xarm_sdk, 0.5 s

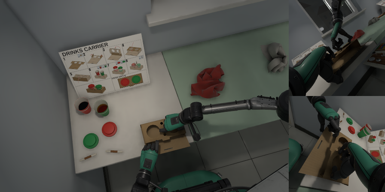R 424 60 49, -2 -8 -100, 14 99 -8, 30, tips 16 15 107, 16 78 108, 6 43 74, -10 40 66, -21 39 60. L 366 162 30, 58 -35 -74, -63 37 -68, 31, tips 16 -15 107, 16 -78 108, 7 -43 74, -10 -40 66, -22 -39 60. Base. Camera 189 211 1035, 42 -6 -90, -25 -97 -5
right.set_servo_cartesian([423.5, 60.2, 49.2, -175.4, -0.3, 171.7])
right.set_gripper_position(270)
right.move_thumb(16.0, 15.3, 107.4)
right.move_index(15.9, 78.1, 107.6)
right.move_middle(6.2, 43.4, 74.2)
right.move_ring(-10.0, 40.1, 66.1)
right.move_little(-21.5, 39.2, 59.6)
left.set_servo_cartesian([366.3, 161.7, 29.6, -137.3, -0.4, -120.9])
left.set_gripper_position(274)
left.move_thumb(15.9, -14.9, 107.5)
left.move_index(15.9, -78.2, 107.6)
left.move_middle(6.5, -43.3, 74.2)
left.move_ring(-9.6, -40.4, 66.1)
left.move_little(-21.7, -39.1, 59.9)
base.move(0.0, 0.0, 0.0)

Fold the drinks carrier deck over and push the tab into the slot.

right.set_servo_cartesian([423.4, 59.1, 43.7, -174.5, -0.4, 171.7])
right.set_gripper_position(294)
right.move_thumb(16.0, 15.4, 107.3)
right.move_index(14.1, 84.0, 110.4)
right.move_middle(6.2, 43.3, 74.2)
right.move_ring(-10.1, 40.1, 66.1)
right.move_little(-21.2, 39.2, 59.7)
left.set_servo_cartesian([389.3, 166.6, 58.2, -137.3, -0.4, -120.9])
left.set_gripper_position(267)
left.move_thumb(15.5, -15.5, 107.0)
left.move_index(16.0, -77.4, 108.3)
left.move_middle(6.5, -43.4, 75.0)
left.move_ring(-9.7, -40.5, 65.4)
left.move_little(-21.4, -38.4, 59.4)
base.move(0.1, 0.0, 0.0)
